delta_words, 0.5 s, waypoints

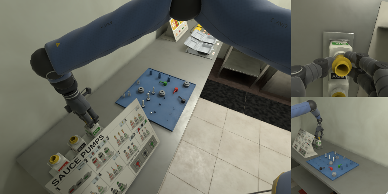R -279 583 371, 6 100 -3, 86 -7 -51, 16, tips 0 -20 176, 15 18 178, -15 18 178. Base. Camera 729, 0 74 67, 100 -1 0

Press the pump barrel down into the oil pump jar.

R up 4 tipleft 1 open 34t500486500i500521500m500521500 B500500500
